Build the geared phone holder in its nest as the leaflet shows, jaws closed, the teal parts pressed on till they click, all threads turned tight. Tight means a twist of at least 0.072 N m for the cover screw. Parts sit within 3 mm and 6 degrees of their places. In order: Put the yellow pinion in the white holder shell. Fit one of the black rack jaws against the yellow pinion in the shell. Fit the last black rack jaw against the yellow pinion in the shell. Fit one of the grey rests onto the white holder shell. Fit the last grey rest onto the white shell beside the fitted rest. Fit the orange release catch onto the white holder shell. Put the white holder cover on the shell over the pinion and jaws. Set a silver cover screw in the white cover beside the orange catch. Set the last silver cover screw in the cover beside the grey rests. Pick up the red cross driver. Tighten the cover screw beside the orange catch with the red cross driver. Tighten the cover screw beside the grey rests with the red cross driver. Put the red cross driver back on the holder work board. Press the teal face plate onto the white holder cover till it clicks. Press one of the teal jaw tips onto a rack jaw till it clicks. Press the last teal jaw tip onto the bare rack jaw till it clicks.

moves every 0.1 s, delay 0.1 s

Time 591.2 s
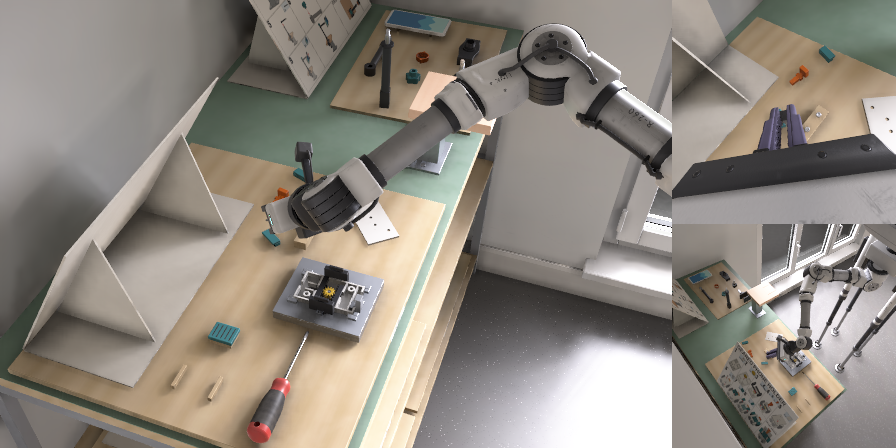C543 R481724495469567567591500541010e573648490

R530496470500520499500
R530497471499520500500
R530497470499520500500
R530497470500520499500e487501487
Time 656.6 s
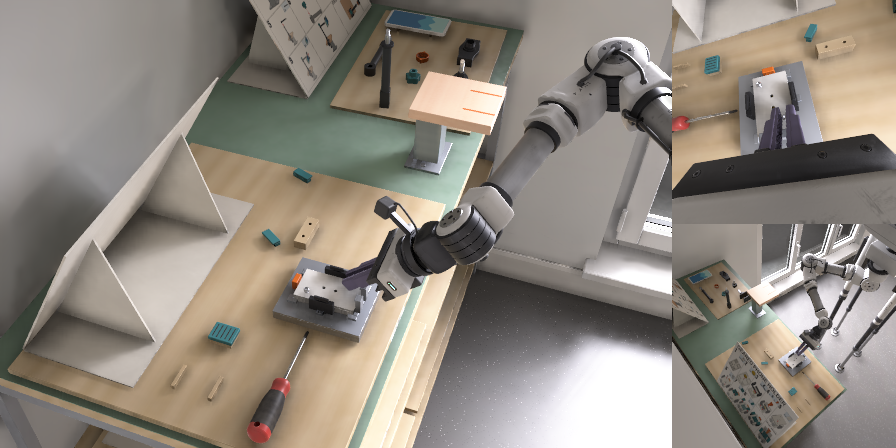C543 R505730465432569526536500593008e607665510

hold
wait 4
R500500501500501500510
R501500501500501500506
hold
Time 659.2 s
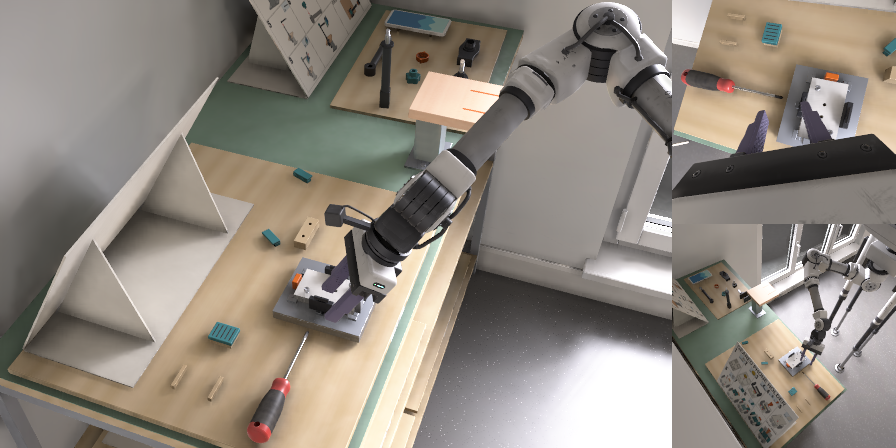C543 R497725447446584495489499599047e595647504

R488501475502482491500
R489502475503482491500
R489501475503482492500
R489501476504483493500
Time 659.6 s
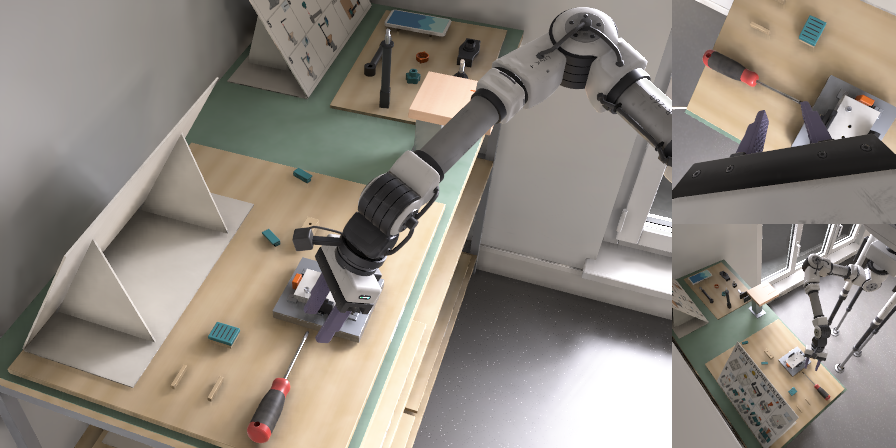C543 R492726437460590485465500594047e584647498

R489501477504483493500
R489502476505483493500
R489502476505482493500
R488501477506482493500
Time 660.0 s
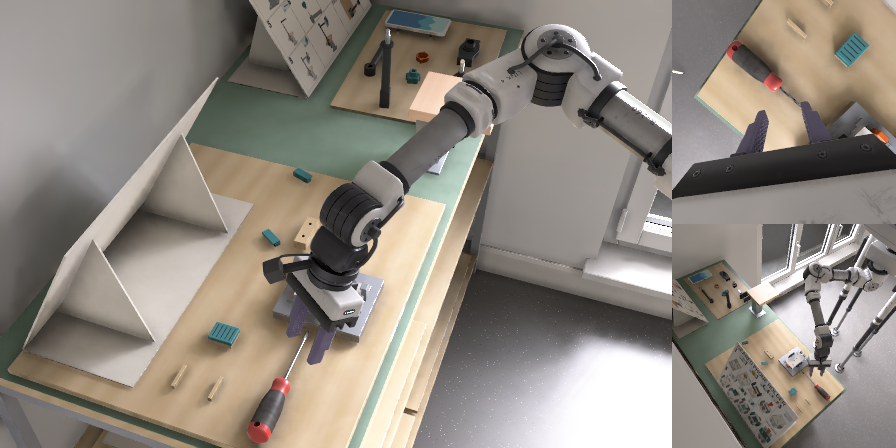C543 R487726426475595482441499581047e571650488

R488500478506483493500
R489501477507483494500
R489502477507483495500
R489502478507483495500
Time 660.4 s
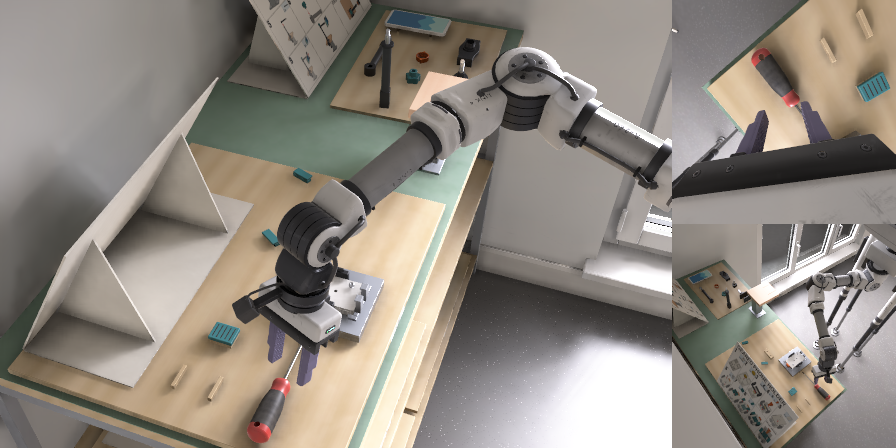C543 R483727417488598486423500564047e560652476

R489502479507483495500
R489503480508482496500
R489505482508483497500
R492508487506487498500
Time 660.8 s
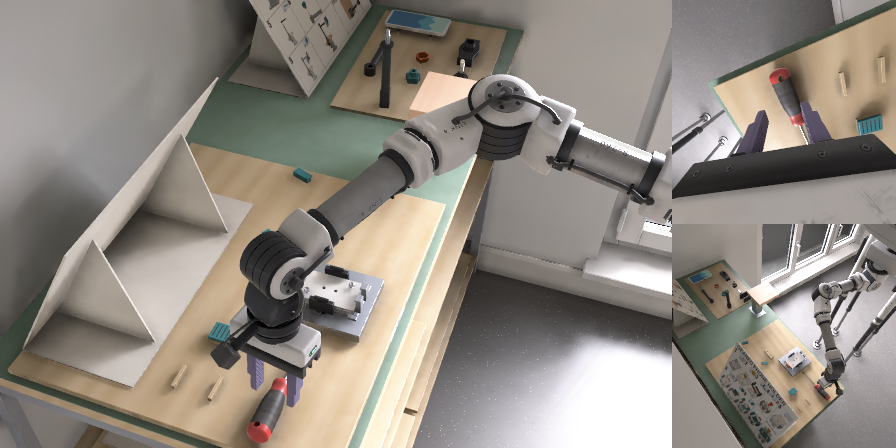C543 R479727410497600493411500546047e553653465

R495510492504491499500
R498507497503495499500
R499503499
hold
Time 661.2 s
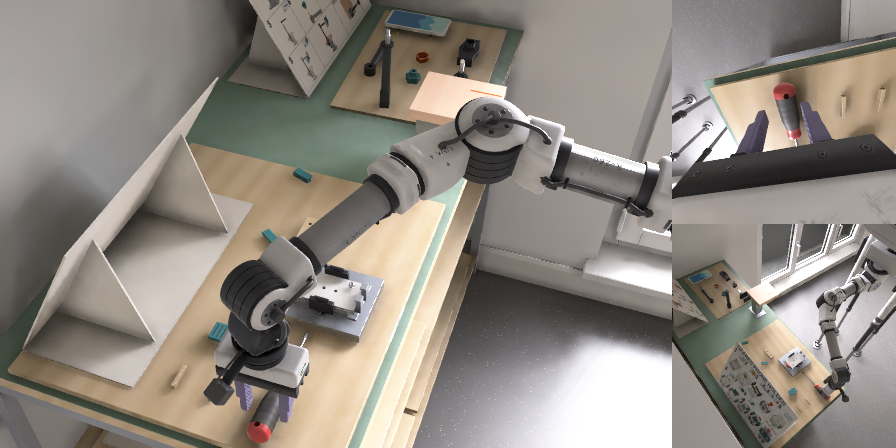C543 R476731406500600500405500532047e549656457

hold
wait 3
R499505500
R498510501
R498517501500501500500
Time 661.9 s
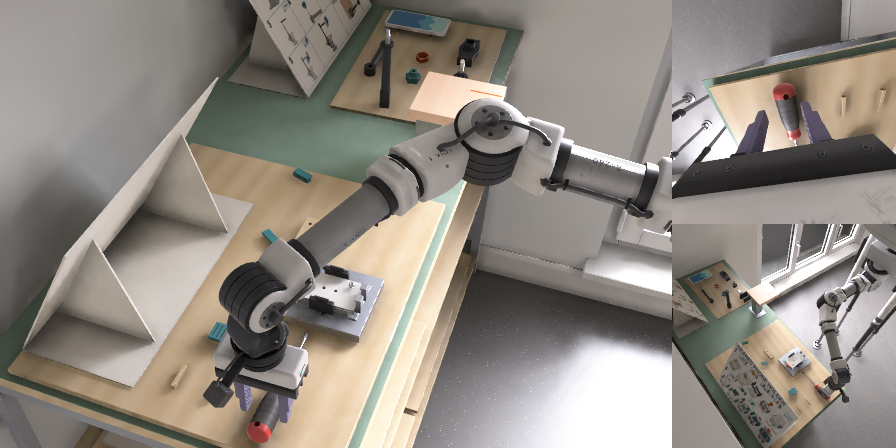C543 R476732406500600500405500532047e548657457

R498519501
R499517500
R499512501
R499506501
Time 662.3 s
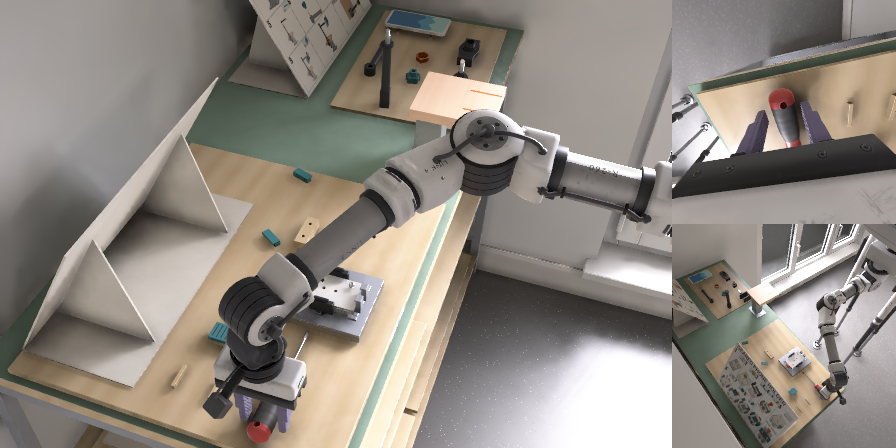C543 R475739406500600500406500533047e548660456

hold
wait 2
R500500500500500500497
hold
hold
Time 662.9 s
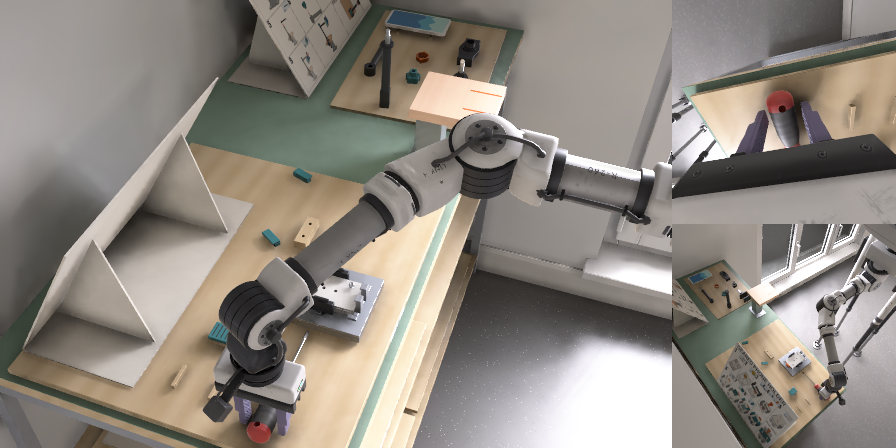C543 R475740406500600500406500533047e548660456

R500500500500500500497
hold
R500500500500500500497
hold
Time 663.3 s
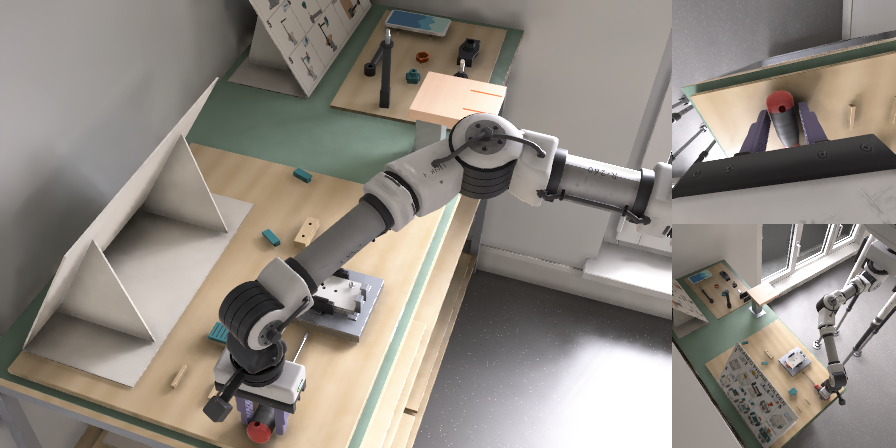C543 R475740406500600500406500533038e548660456

R500500500500500500497
hold
R500500500500500500497
hold
R500500500500500500497
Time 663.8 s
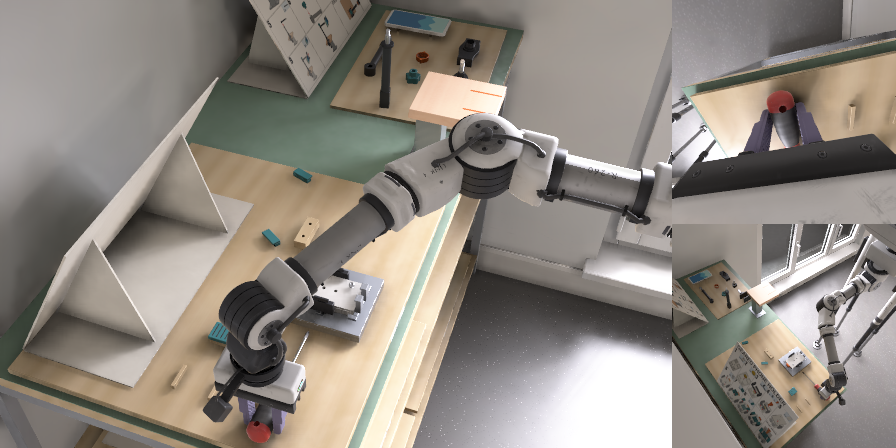C543 R475740406500600500406500533033e548660456

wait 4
R500494500
R500488500499500501500
R500482500495501502500
R500478501490501503500
R500474501486501505500
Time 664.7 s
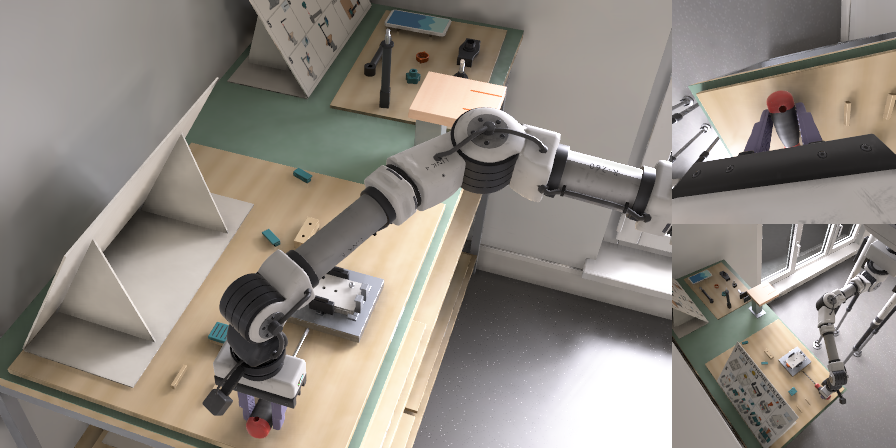C543 R475735406498600496406500534033e550658460

R500471502483500506500
R500470504482500506500
R500470506482501506500
R501472508482501506500
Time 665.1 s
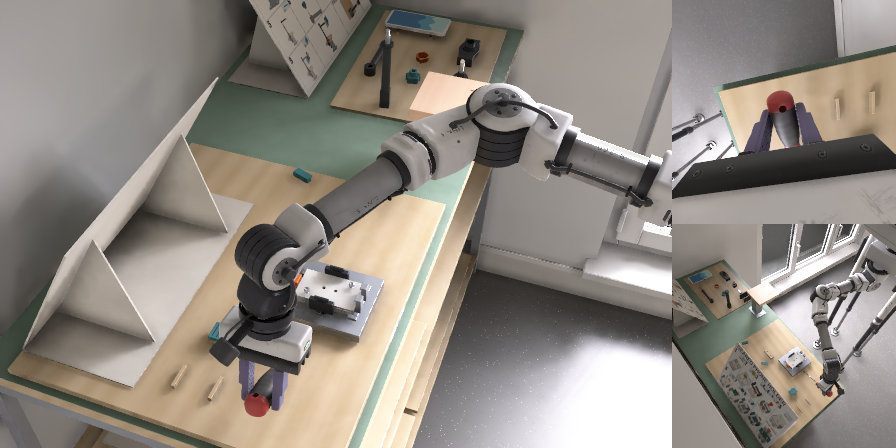C543 R475723407490596473406500534033e557658474

R502473510482501507500
R502477513482500507500
R502481515483500506500
R503492514486500504500
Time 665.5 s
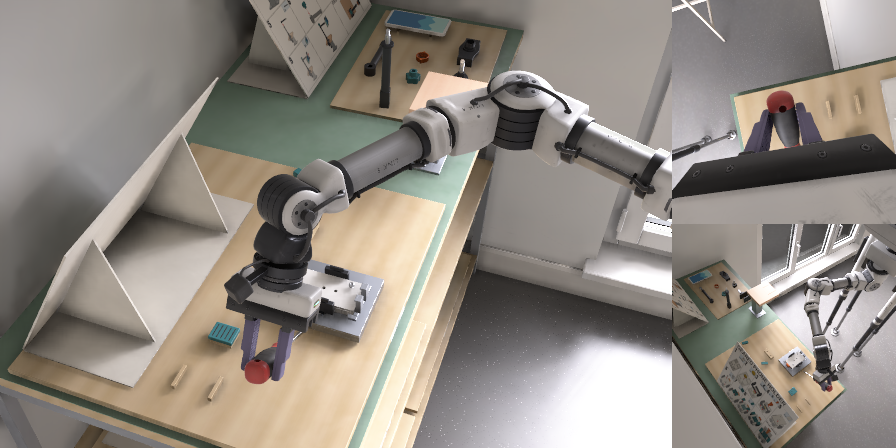C543 R476713412481585451406499535033e567664486

R503501511491501503500
R503504510495500502500
R504501511499500501500
R505496512503500499500
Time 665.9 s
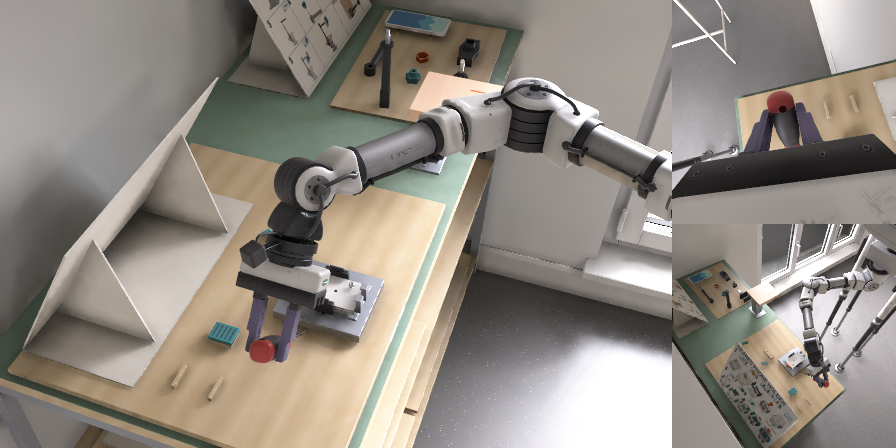C543 R477713416477578441407500536033e571669490

R505492513507500497500
R507486518512500495500
R509482524516500494500
R511480529519500493500
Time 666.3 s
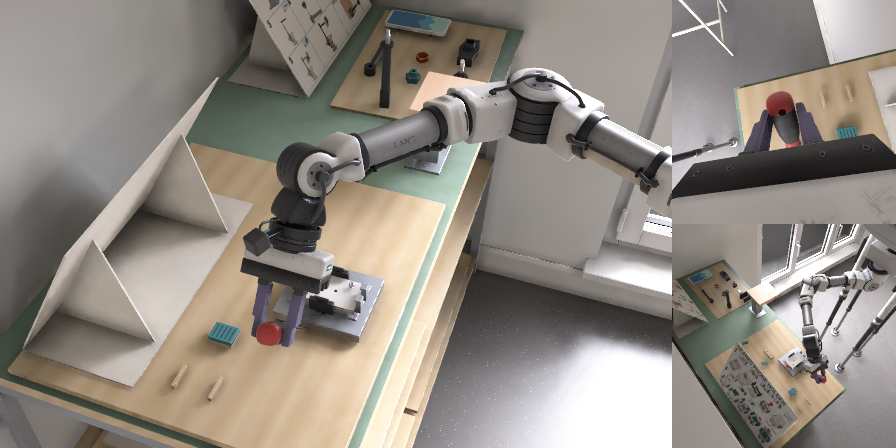C543 R479710421480583448407500536033e572664491

R512482531520500493497
R513485533520500492497
R513488535519500492500
R513493536519500492500
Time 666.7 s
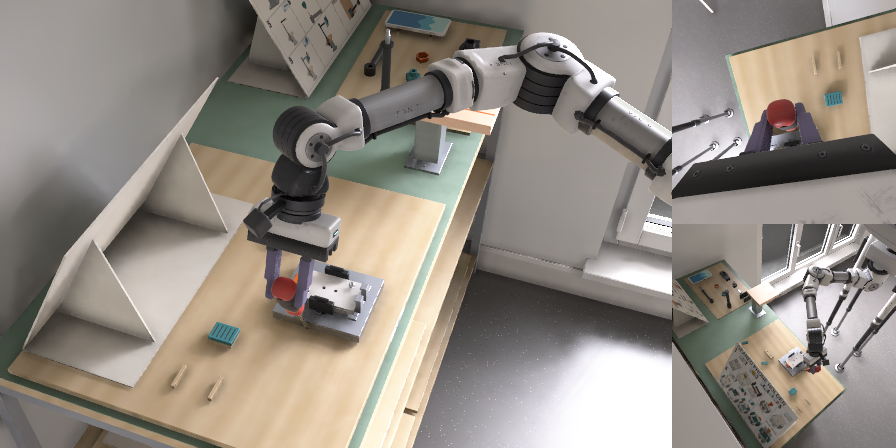C543 R484702435490596474407500536032e572646488

R513497535519500493500
R511500528516500495497
R508502520511500496500
R504502511506500498500
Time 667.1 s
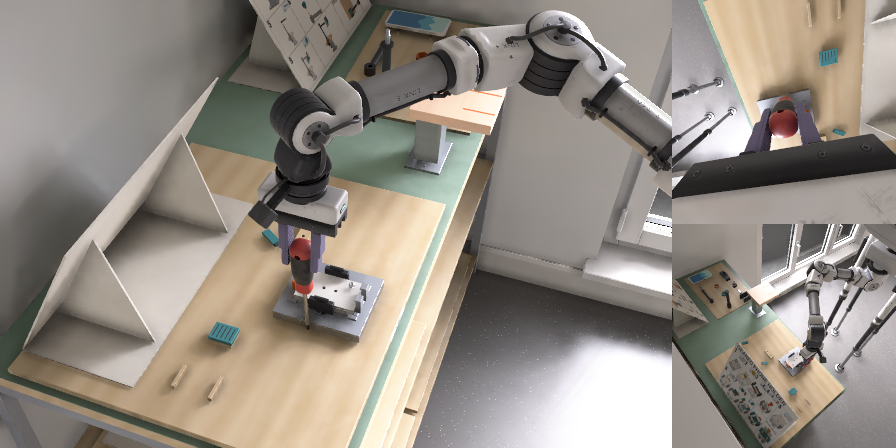C543 R489700447498600496407500536032e573640486

hold
hold
hold
R500502502
R500503503
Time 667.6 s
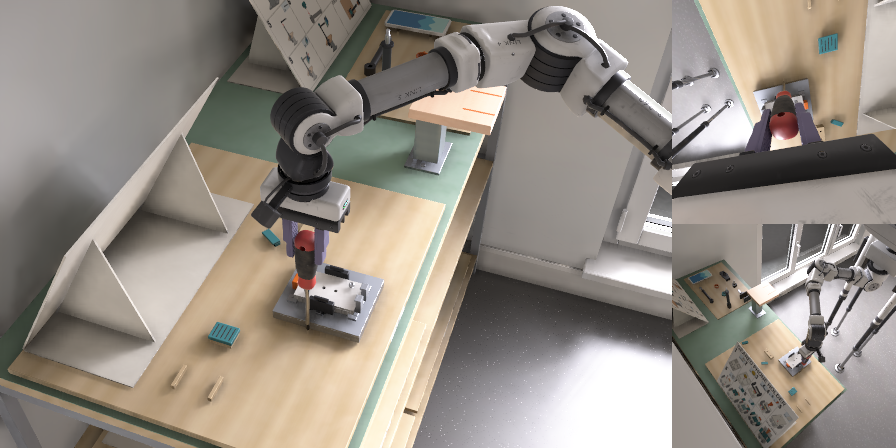C543 R490700449499600499407500536032e573639486

R501503504
R501503503
hold
R500502501
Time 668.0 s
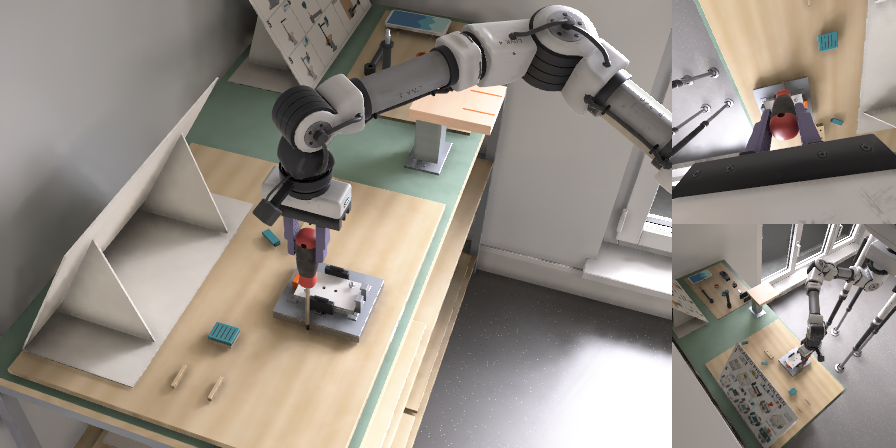C543 R490700451499600499407500536032e573639487

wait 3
R499502499
R498503497
R498503496
R498503495
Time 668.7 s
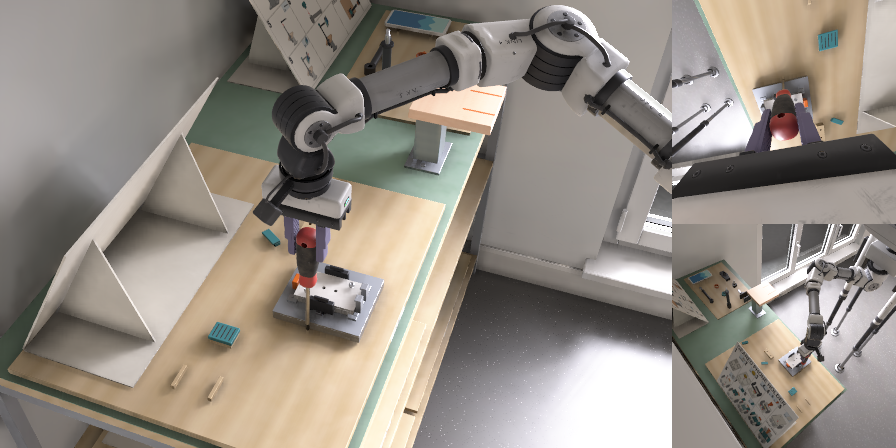C543 R490700451500600500407500536032e573639486

R498503496500500500500
hold
hold
hold
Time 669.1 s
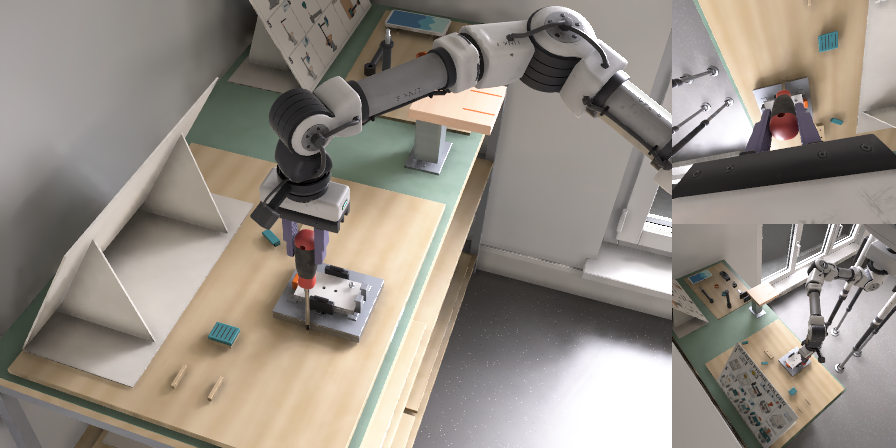C543 R490700450500600501407500536031e572639485

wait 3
R499494498499500500490
R499484497499497500490
R498475497499485501490
R498473499500471501500
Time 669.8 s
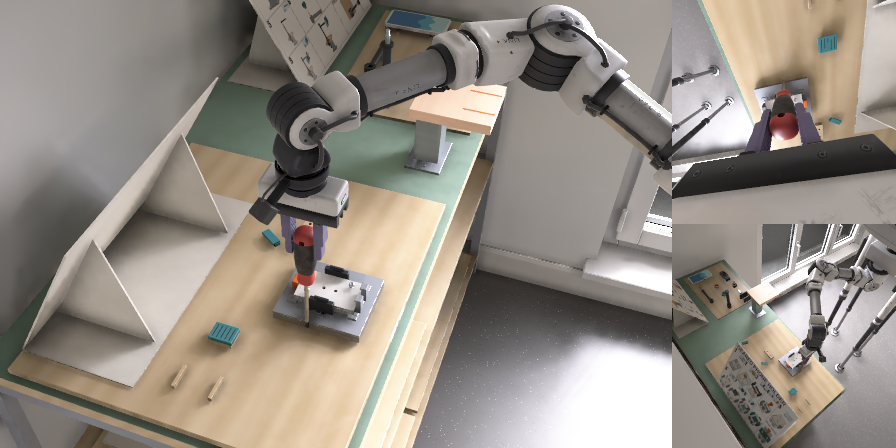C543 R490697449501600500406500533031e572638485

R498475500500463501500
R498479500500462500500
R499488506500462500500
R500495512501462500500
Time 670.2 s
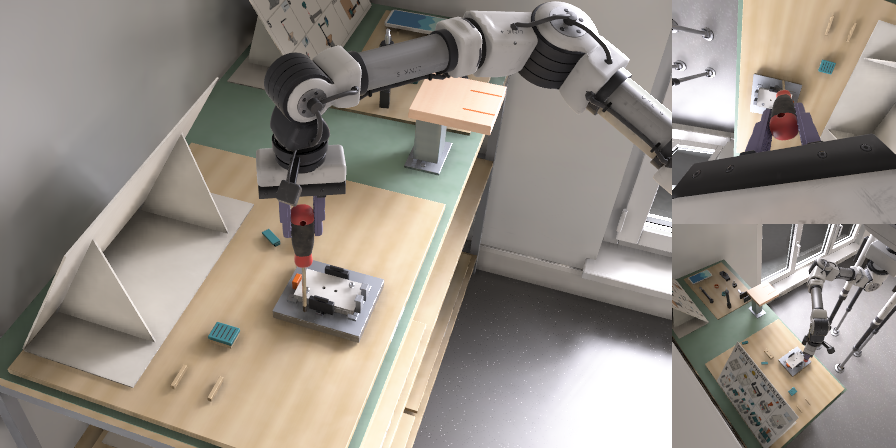C543 R489687450500600500403500478031e572637484

R500500518501462500500e504505506
R499500521500462500500e504505506
R498502522500462500500e503507506
R498504521501461500500e503509506
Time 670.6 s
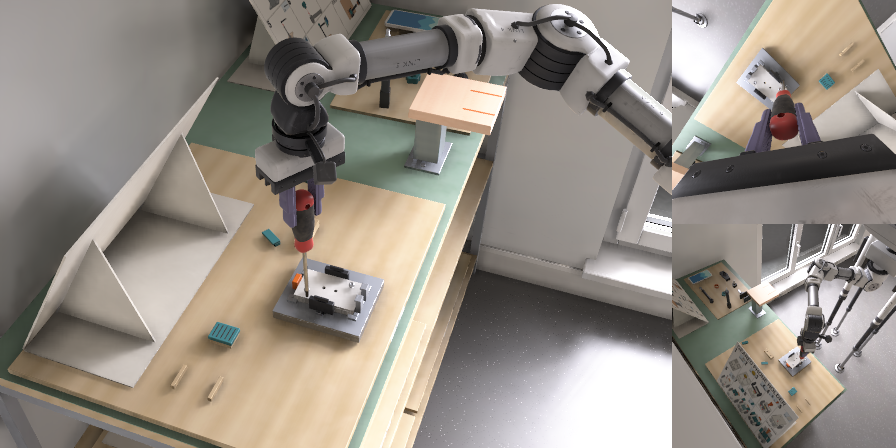C543 R489687458500600499427499432031e573639487

R498507516501461500500e502510505
R499508511501464500500e501508504
R500506506500477500500
R500502502500490500500
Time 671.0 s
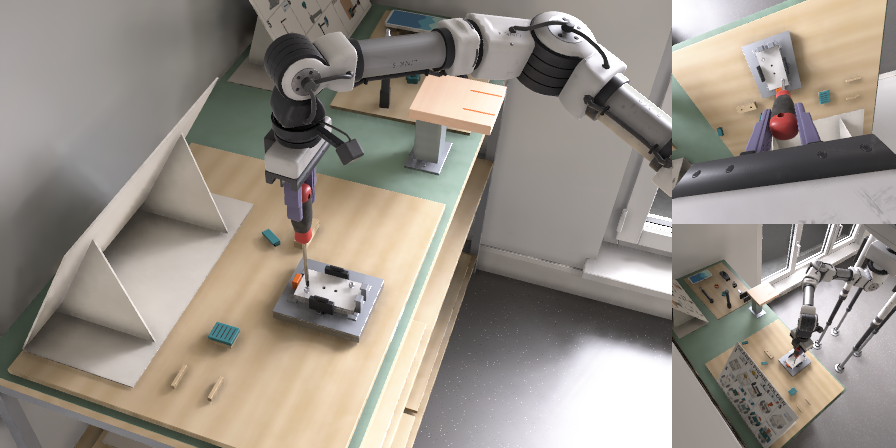C543 R488690463500600500466500406031e574642488

hold
hold
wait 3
R499501500
R499503501
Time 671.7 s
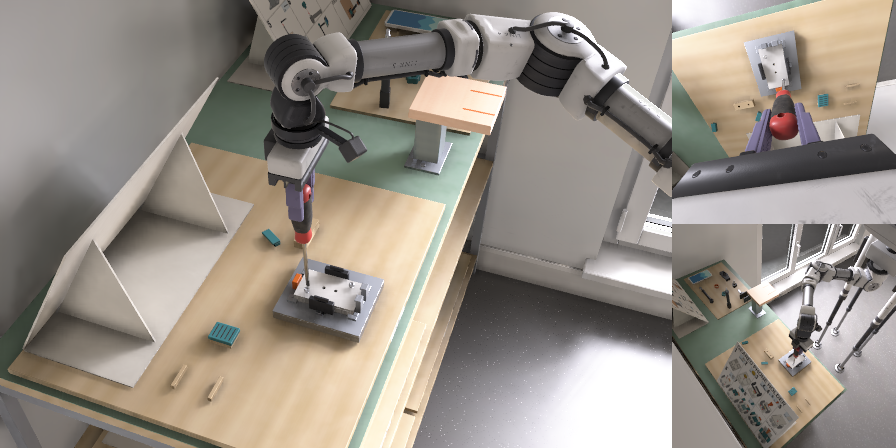C543 R488690463500600500467500406031e573643488

R499504501
R500505501500503500500
R500505500500515500500
R501504501500525500500
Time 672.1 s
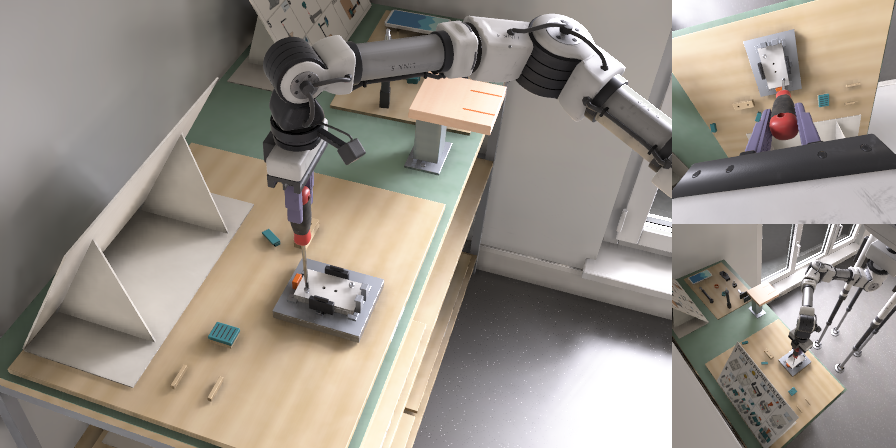C543 R488691463500600499464500407031e573643488

R501503501500521500500
R500503501
hold
hold
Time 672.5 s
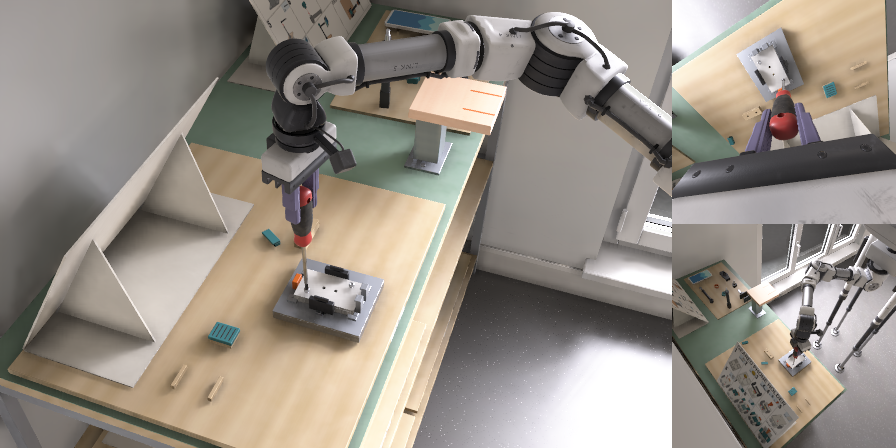C543 R488692463500600499444499417031e574643489

R500502501500523500500
R501502502500546500500
R502502502500559500500
R502502502500560500500
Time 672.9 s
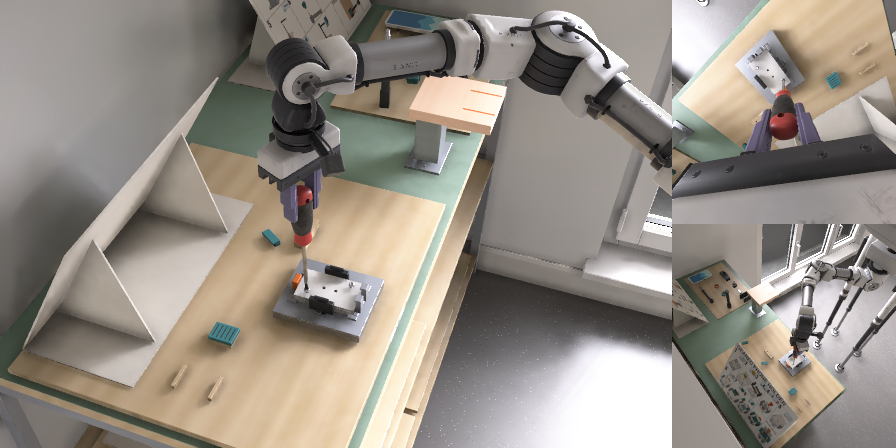C543 R488692464500600499416500445031e575641489

R502502501500561500500
R502502501500561500500
R502502501500561500500
R503502501500561500500
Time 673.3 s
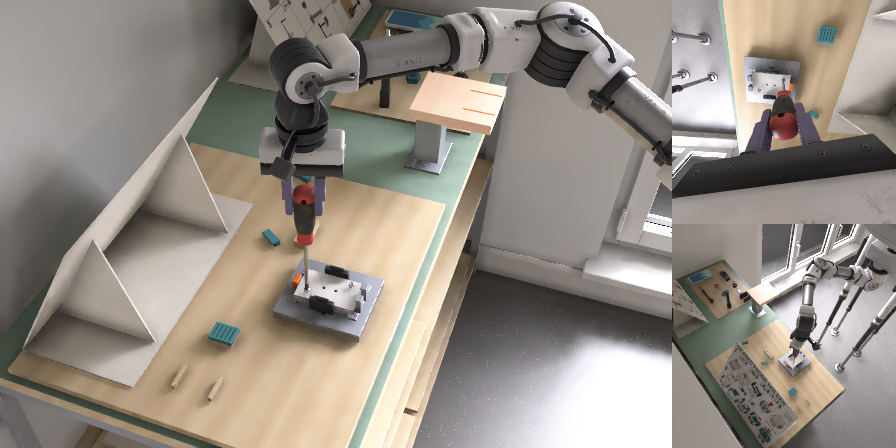C543 R490692464500600499403500525031e576638488

R503502500500561500500e504494500
R502502499501560500500e502497500
R502502499501560500500
R501502499501560500500e500499500
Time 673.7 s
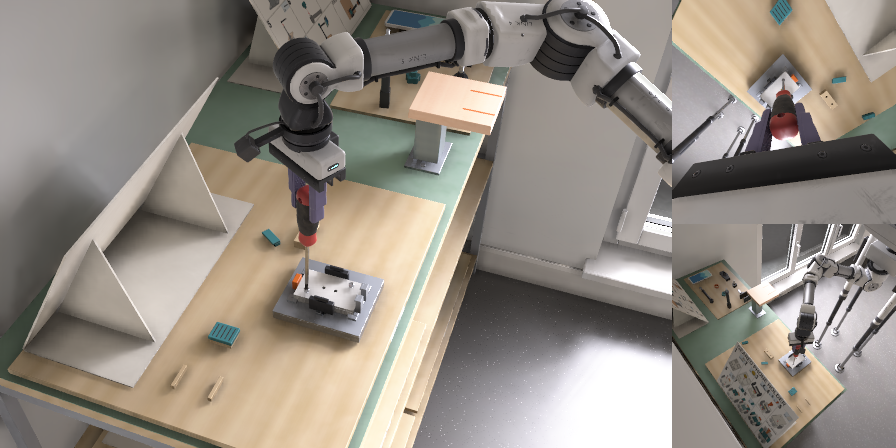C543 R491692463500600499453501588031e577636488

R501502499500561500500e500502501
R500502498500561499500
R500502498501560499500e499495497
R499502498501560499500e498502499
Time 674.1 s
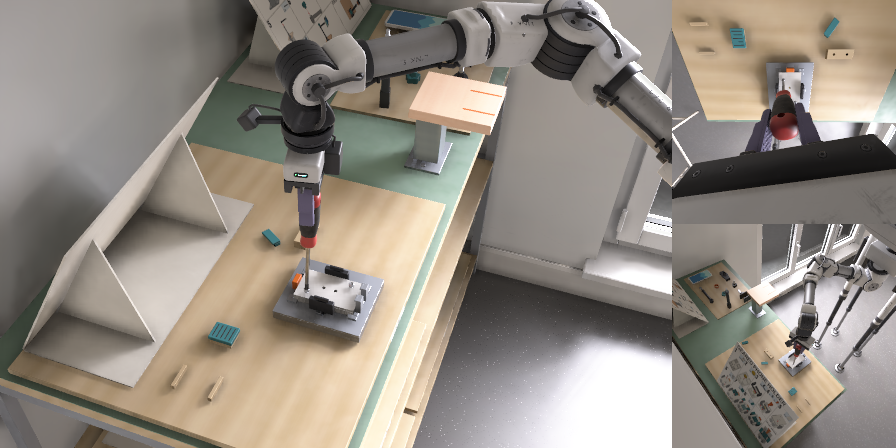C543 R491692462500600499534501594031e577635488

R499502499501560499500
R498502499500561499500e496498496
R498502499500561499500e496502498
R498502500501560499500
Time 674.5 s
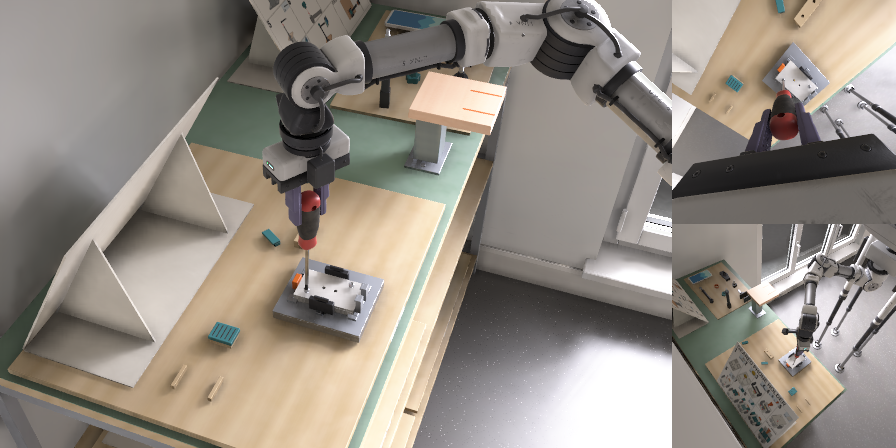C543 R490692461499600499588501547031e577635488

R498502500500560498500
R498502501500556498500
R499499501500535499500
R501496501501507499500
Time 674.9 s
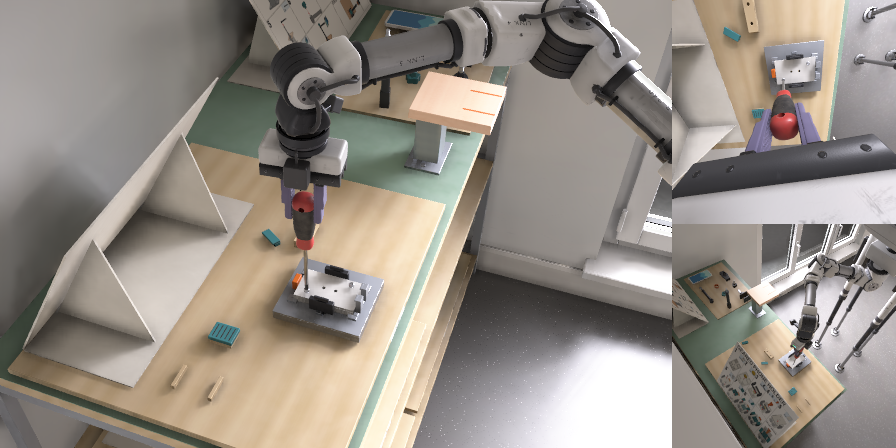C543 R489692461499600499592500461031e576633486

R502495500501474499500
R503496500502451499500
R504499501502440499500
R503500501501438500500
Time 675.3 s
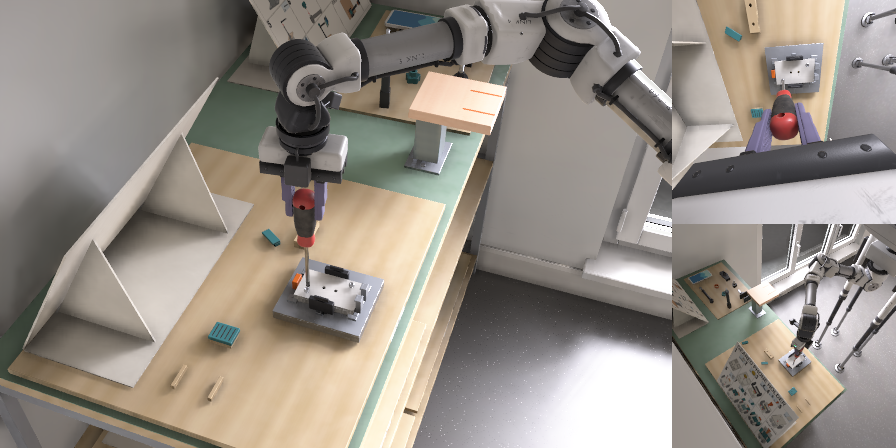C543 R490691461500600500600500501031e576635487

R502500502500438500500
R502500503500437500500
R501500504501437501500
R501500503500437501500
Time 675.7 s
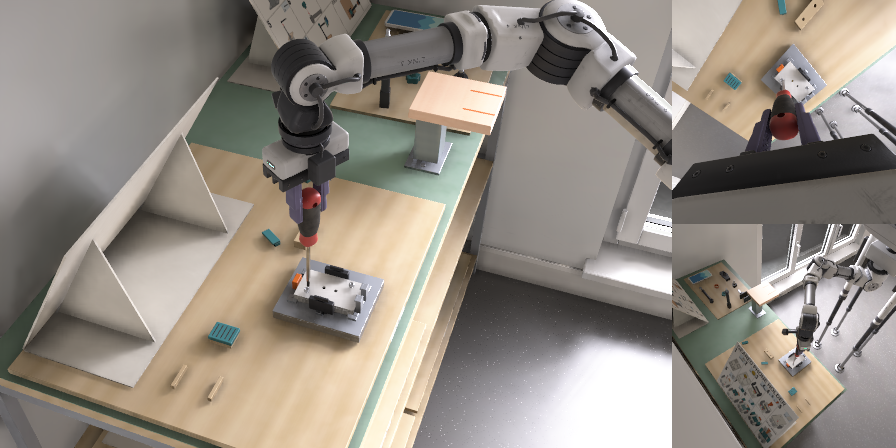C543 R491691462500600500564499577031e576639489

R500500503501438500500
R500500503501438500500
R498500502501437500500
R498500502500437500500
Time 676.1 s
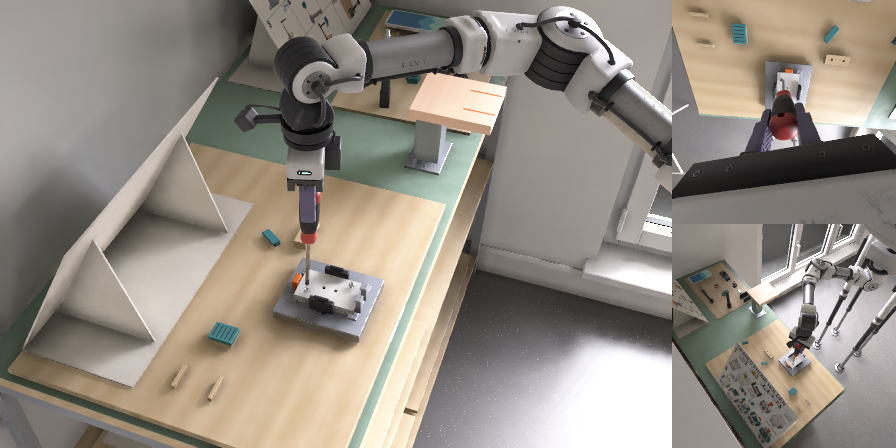C543 R491691463500600501494499600031e576642490

R498499502500437500500
R497500502501437500500
R497500501501437501500
R497500500501437500500
